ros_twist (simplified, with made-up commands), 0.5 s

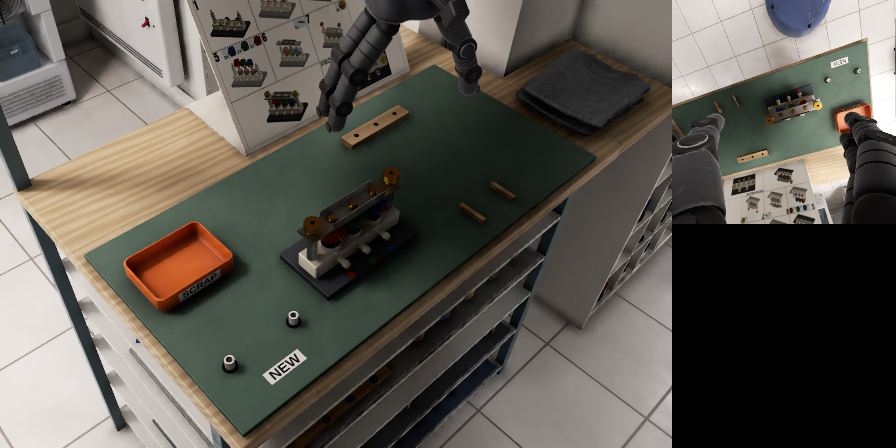R 690 -75 318, 0 0 -100, 0 100 0, 152, tips 0 -92 177, 15 90 178, -15 90 178. Base. Camera 108 259 785, 63 -28 -72, -37 -93 4

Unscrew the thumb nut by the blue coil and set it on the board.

twist: {linear: {x: 0.001, y: 0.001, z: 0.000}, angular: {x: 0.00, y: 0.00, z: 0.00}}
gripper: {position: 0.152}
thumb: {thumb_x: 0.000, thumb_y: 0.000, thumb_z: 0.000}
index: {index_x: 0.000, index_y: 0.000, index_z: 0.000}
middle: {middle_x: 0.000, middle_y: 0.000, middle_z: 0.000}
cmd_vel: {linear: {x: 0.013, y: -0.205}, angular: {z: 0.263}}
